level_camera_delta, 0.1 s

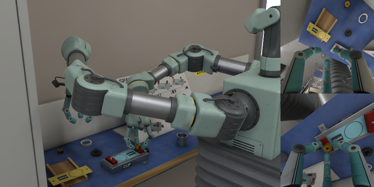R -14 614 1189, 0 100 0, -93 0 36, 34, tips 0 -25 146, 21 13 146, -22 12 146. L -210 451 1079, 0 100 0, -17 0 98, 37, tips 0 26 146, 23 -13 146, -23 -13 147. Base. Camera 672, 0 32 95, 100 1 0

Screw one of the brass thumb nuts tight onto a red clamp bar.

R500499500500500500495t500504500i497498500m503498500 L500500500500500500501t500500500i500500500m500500500 B500500500
